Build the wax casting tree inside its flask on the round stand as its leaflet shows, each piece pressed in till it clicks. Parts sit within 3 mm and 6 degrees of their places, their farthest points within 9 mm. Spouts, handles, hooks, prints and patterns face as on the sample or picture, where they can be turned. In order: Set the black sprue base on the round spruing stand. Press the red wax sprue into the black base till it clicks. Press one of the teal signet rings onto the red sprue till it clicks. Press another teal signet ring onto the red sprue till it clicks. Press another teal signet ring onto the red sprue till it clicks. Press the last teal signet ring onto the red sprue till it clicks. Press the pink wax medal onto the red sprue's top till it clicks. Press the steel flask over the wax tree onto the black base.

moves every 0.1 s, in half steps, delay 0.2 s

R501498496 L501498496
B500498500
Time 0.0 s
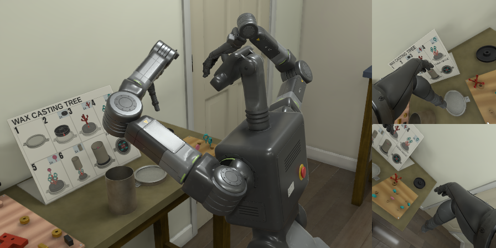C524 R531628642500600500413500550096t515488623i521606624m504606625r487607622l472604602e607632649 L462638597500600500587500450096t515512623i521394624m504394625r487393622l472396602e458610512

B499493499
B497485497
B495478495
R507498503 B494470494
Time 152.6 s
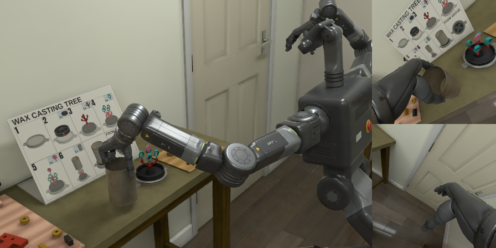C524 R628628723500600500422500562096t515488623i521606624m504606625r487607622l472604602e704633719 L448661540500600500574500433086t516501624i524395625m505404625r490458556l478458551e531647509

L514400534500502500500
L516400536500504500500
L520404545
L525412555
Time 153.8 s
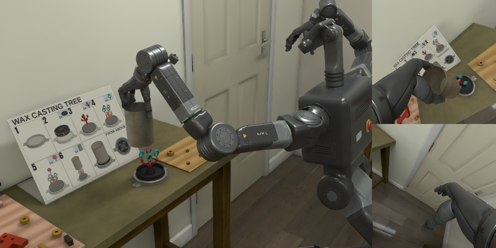C524 R627628724500600500422500562096t515488623i521606624m504606625r487607622l472604602e704633719 L463634575500600499571500430086t516501624i523395625m505404625r490457556l478458551e522640524

L512510522t501453494m502522497r500499500
L506502509
hold
hold
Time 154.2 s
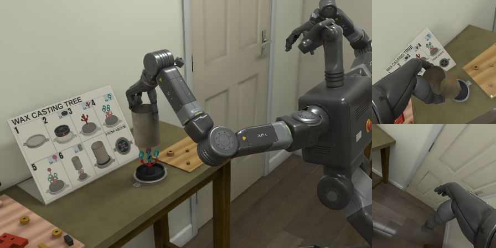C524 R627628724500600500422500562096t515488623i521606624m504606625r487607622l472604602e704633719 L465638581500600500571500429086t515501624i524395625m506404625r490457556l478458551e522642524

L504504501500502502500
L508516501
L508536501
L504550499
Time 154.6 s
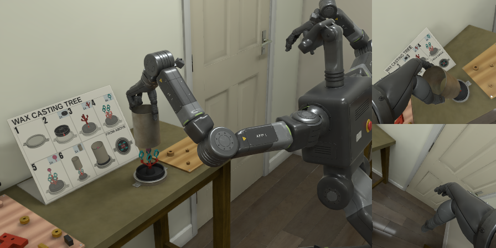C524 R627628724500600500422500562096t515488623i521606624m504606625r487607622l472604602e704633719 L466640581499600500570500429086t515501624i524395625m506404625r490457556l478458551e522643522

L502562500
L502564500
L502564500
L504560499t503453494
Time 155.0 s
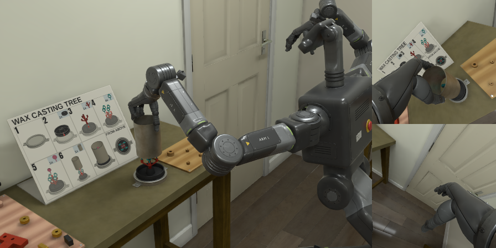C524 R627628724500600500422500562096t515488623i521606624m504606625r487607622l472604602e704633719 L466652581499600500570500429086t515501624i524395625m506404625r490457556l478458551e526647516

L504548499
L502532500
L502514500
L502504502
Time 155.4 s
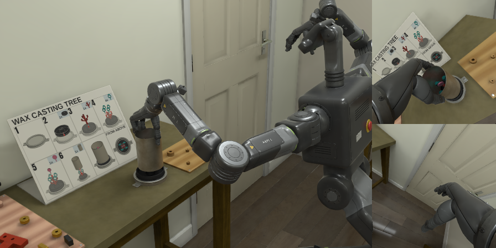C524 R628628724500600500422500562096t515488623i521606624m504606625r487607622l472604602e704633719 L466663581499600500570500429086t515501624i524396625m506404625r490457556l478458551e529649512

hold
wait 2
L502496498500500502500
L499500496501500504500
L499502496t504453494i497522504
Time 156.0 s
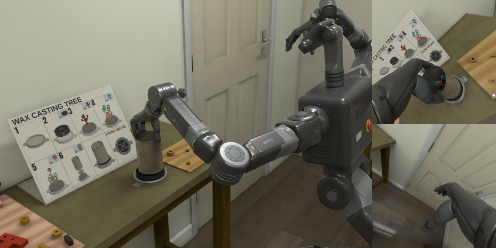C524 R628628724500600500422500562096t515488623i521606624m504606625r487607622l472604602e704633719 L466664581499600500570500429086t515501624i524396625m506404625r490457556l478458551e529649511

L502502498
L502504500
L502506502
L502508502
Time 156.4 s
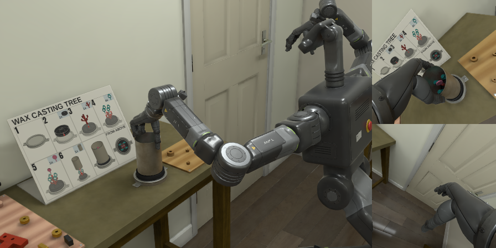C524 R628628723500600500422500562096t515488623i521606624m504606625r487607622l472604602e704633719 L466665581498600500570502429087t516501624i524395625m506404625r490457556l478458551e530649510

L502508502
L502506500
hold
hold
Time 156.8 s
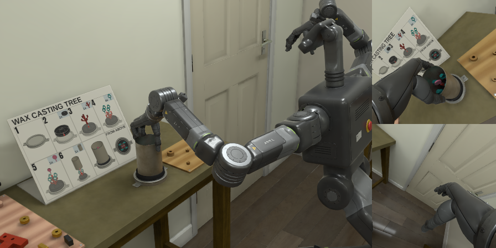C524 R628628723500600500422500562096t515488623i521606624m504606625r487607622l472604602e704633719 L466668581498600500570502429087t516501624i524395625m506404625r490457556l478458551e531650510

hold
L502502500t503450492i497524504m500524497
L502512498t503447491i497526505m500525497
L500518498m500526497
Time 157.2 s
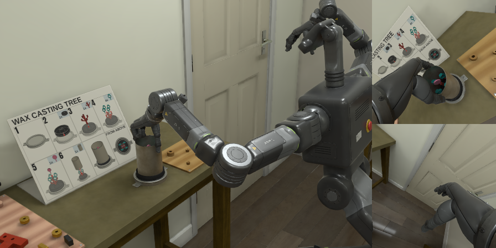C524 R628628724500600500422500562096t515488623i521606624m504606625r487607622l472604602e704633719 L466668581498600500570502429087t516501624i523395625m506404625r490457556l478458551e531650509

L500526498t503446491
L498534498
L497538496
L497538496i499526504
